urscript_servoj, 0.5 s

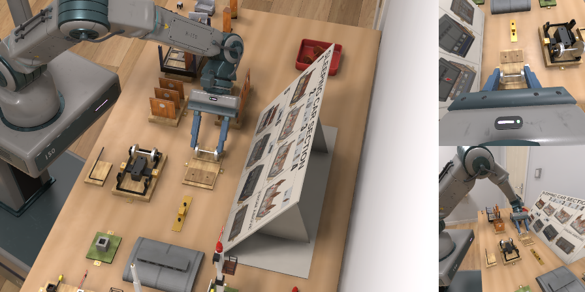R joints 5 41 47 106 -72 87 -35, 545 92 48, 23 -69 -69, -95 -32 0, 52. Torso joints 384. Camera 1103 -671 1190, -36 52 -77, 83 55 -1
servoj([0.0847, 0.7235, 0.8186, 1.8436, -1.2479, 1.5107, -0.6046])
rq_move(135)
set_torso([0.384])

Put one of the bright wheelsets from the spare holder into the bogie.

servoj([0.0930, 0.6917, 0.8297, 1.8382, -1.2265, 1.5194, -0.6330])
rq_move(158)
